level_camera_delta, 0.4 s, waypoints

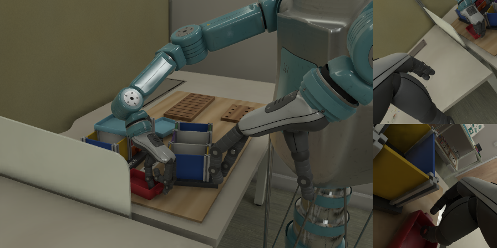R -60 492 726, -7 98 -20, 84 -5 -54, 15, tips 15 26 124, 16 68 125, 6 44 75. L 108 257 396, 0 100 0, 92 0 -40, 96, tips 15 12 123, 21 -106 124, 4 -106 125. Base. Camera 1278, 1 40 92, 100 -2 0

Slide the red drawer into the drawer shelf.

R500506500500500500501t500500500i500500500m500500500 L500500500 B500500500
